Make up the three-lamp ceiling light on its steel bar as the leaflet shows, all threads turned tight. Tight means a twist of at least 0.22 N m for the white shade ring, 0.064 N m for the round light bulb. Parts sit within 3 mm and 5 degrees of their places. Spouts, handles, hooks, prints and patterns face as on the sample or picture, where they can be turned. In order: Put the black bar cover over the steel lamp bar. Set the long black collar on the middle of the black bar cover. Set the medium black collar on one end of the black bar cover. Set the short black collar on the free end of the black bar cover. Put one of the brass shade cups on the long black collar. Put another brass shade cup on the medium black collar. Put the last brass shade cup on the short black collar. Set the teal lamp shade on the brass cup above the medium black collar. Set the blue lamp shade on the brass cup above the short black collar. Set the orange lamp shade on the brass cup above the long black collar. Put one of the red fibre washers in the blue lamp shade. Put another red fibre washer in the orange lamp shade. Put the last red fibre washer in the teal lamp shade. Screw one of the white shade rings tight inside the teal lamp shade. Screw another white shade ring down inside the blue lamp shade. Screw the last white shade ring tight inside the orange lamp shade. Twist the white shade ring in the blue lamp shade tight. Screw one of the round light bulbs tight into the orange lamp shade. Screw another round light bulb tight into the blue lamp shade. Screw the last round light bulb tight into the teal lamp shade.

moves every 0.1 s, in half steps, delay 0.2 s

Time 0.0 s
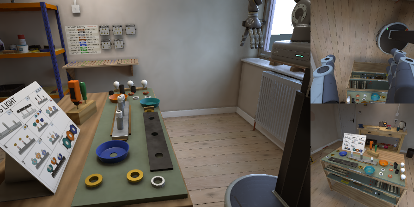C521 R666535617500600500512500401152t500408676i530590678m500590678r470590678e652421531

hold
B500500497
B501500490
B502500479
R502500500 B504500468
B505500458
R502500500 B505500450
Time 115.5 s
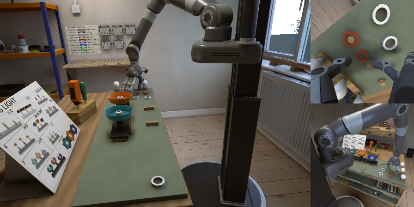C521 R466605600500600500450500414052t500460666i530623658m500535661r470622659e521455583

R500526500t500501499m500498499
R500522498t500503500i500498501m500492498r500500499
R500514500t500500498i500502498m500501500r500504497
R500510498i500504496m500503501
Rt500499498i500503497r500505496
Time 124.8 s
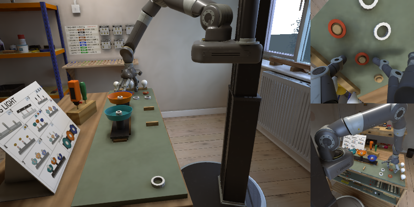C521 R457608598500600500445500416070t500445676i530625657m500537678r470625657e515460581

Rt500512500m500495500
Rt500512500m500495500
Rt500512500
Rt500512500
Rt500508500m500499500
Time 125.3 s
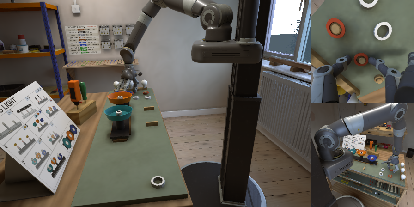C521 R457608598500600500445500416048t500458676i530625657m500529678r470625657e515460581

Rt500502499i500498502m500494498r500498502
Rt500504498i500494505m500487496r500493506
Rt500506498i500493506m500484495r500493506
Rt500507498i500492506m500486496r500492506
Rt500510498i500492506m500486496r500492506
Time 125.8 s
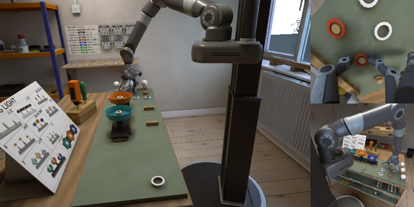C521 R457608598500600500445500416039t500464676i530623659m500526677r470623659e514460580

Ri500492506r500492506
Rt500509498i500492505r500492505
Ri500492505r500492505
Ri500492505r500492505
R502496500i500492505r500492505
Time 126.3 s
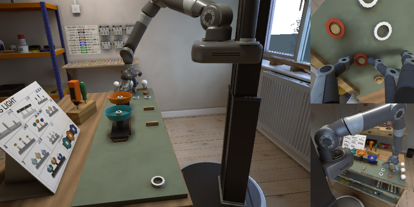C521 R457608598500600501445500416038t500464675i530610668m500525677r470610668e514460580

R502478500i500492504r500492504
R501452496500502500500i500493503
R499420482500508500500
R498406458500518500500i500497502r500496501
R497416424500534500500
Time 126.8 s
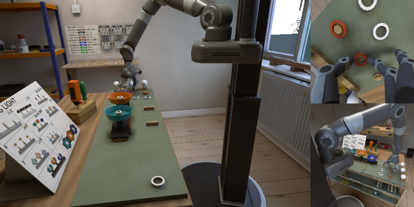C521 R457603597500600500445500417038t500464675i530598675m500525677r470598675e516456579

R497438395498546498500
R496458381498550498500e485444429
R498470377500554498500e481452424
R498472375500556498500
R495472373500554500500
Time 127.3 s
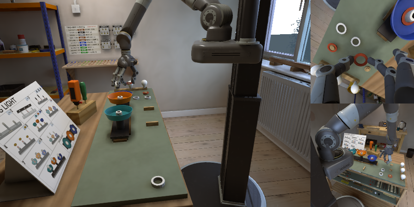C521 R456583575499600500420500440038t500464675i530595676m500525677r470594676e516436564

R498472375498554500500
R498472375498554498500
R498472377498556498500
R496472375500556500500
R496472375500554500500
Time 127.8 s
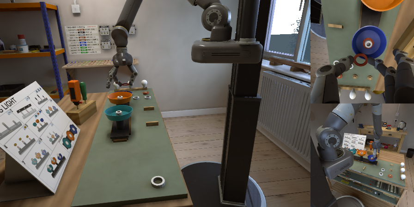C521 R456575540500600500401500489038t500464675i530595677m500525677r470594676e512425539

R496476375500554500500
R498490381498552498500
R497508397498544498500
R499532439500526500500
R498542476500512500500
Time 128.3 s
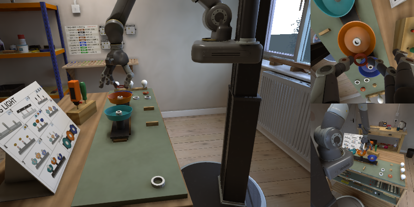C521 R455569506500600500409500540038t500464675i530595677m500525677r470594676e512419514

R499526496
hold
R502500500500500502500
R502500500
hold
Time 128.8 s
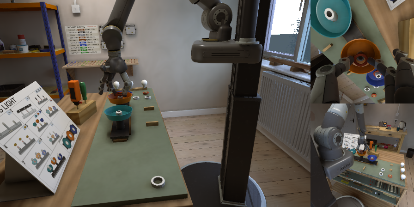C521 R454575497501600500415501552038t500464675i530595677m500525677r470594676e507424508

hold
R498500498502500498500
R497498496506500497500
R497500494507500495500
R497500496507500495500
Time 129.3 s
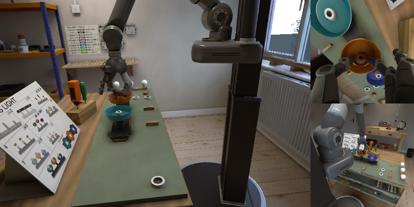C521 R454575497501600501415500553038t500464675i530595677m500525677r470594676e507424507

R497500496508500497500
R497498496508500497500
R497498496507500495500
R497500496507500495500
R497500496507500495500
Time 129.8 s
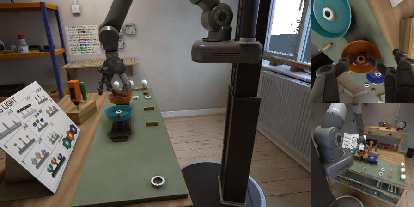C521 R454575496505600508415500553038t500464675i530595677m500525677r470594676e506425501

R497500494508500497500
R497500496508500497500
R497500496507498495500
R497500496507500495500
R497500496508500497500
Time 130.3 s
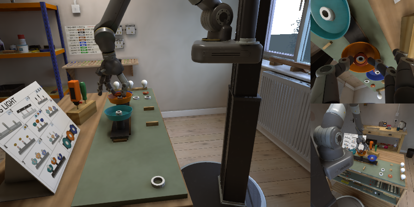C521 R453575495509599515415500553038t500464675i530595677m500525677r470594676e505428496

R497498494508500497500
R499500496507500495500
R497500496507500495500
R497500496505500495500
R497502496506500497500
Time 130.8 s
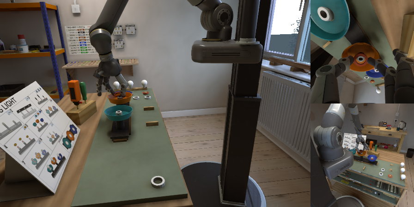C521 R453575494513597521415500552038t500464675i530595677m500525677r470594676e504431491

R500506498
R500508500
R500506500
R500506500
R500506500
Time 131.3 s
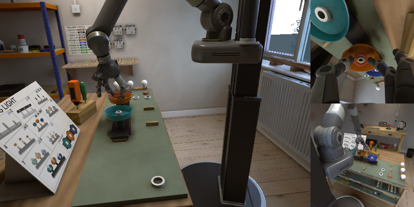C521 R452576493515596525415500553038t500464675i530595677m500525677r470594676e503433488

R500508500
R500506500
hold
R500500500
hold
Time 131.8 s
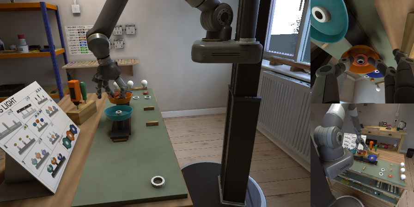C521 R452578493515596525415500553038t500464675i530595677m500525677r470594676e502434488

hold
R500504502
R500508502
R500506500
hold
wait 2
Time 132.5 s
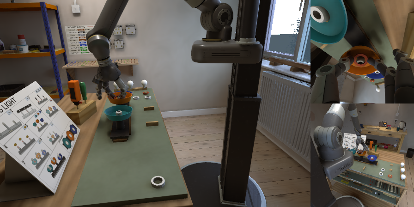C521 R452579493515596525415500553038t500464675i530595677m500525677r470594676e501435488

R500502500t500505499m500493498
R500504500t500501500m500499500
R500504500t500498500m500501500
Rt500497500m500502500
Rt500496500m500503500
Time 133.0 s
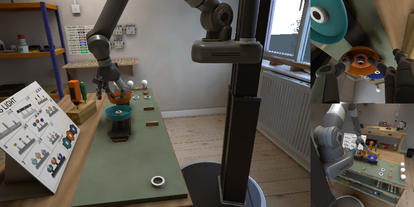C521 R452580493515596525415500553039t500464676i530595677m500526678r470594676e501435488

R500498500t500494500i500508496m500511500r500509496
R500490500t500494500i500517491m500513500r500519490
R500482502t500494500i500521487m500513500r500518490
R500476502t500495500i500518487m500510500r500516490
R500472500t500499500r500512491
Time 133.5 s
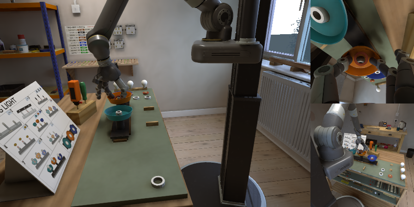C521 R452579493515596525415500553052t500458676i530603673m500534678r470603672e501435488

R500482500t500504500i500508493m500500501r500510492
Rt500505500i500508493m500496500
R500500500m500495500r500504497
Ri500507494
Rt500502500i500506494m500498500
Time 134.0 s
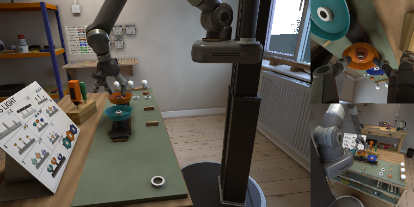C521 R452574493515596525415500553060t500457676i530617664m500541678r470622659e504432489

R502502502491500505500t500503500i500505496m500496500r500499501
R502506502481500511500t500501500i500504496m500499500r500499500
R505506503478500513500t500503499i500503497m500495499
R505506503476500514500t500500501i500505496m500501500r500502498
R502504502476500514500t500500501i500503497r500503497
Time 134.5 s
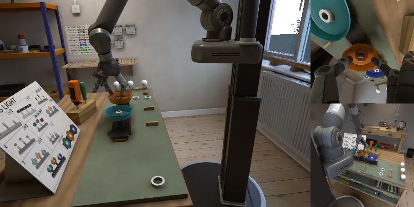C521 R452575493511598519415500552052t500461676i530621660m500536678r470624658e504430492

R502504502480500513500i500505496r500503497
R500502502487500508500i500505496r500505496
Rr500505496
Rt500500499i500502498
hold
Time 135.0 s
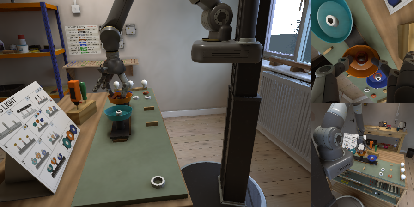C521 R453576493500600501415500552053t500461676i530622659m500537678r470620661e506425504

R502502500500502500500
R502508500500506500500
R502514500500508500500
R500518502500506500500
R500516502
